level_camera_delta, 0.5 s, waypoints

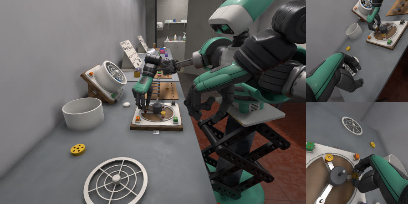R -40 330 640, 1 100 -1, -52 0 -86, 12, tips 16 35 123, 24 63 125, 5 61 124, -10 40 58, -21 40 53. L 125 188 315, 0 100 1, 87 0 -49, 24, tips 15 -27 124, 24 -67 125, 6 -66 125, -10 -41 66, -21 -39 60. Camera 1237, -1 43 90, 100 1 0

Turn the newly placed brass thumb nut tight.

R498499500500548500506t500497500i500503500m501503500r500500501l500500500 L499500500500500500501t500501500m500500500l500500500
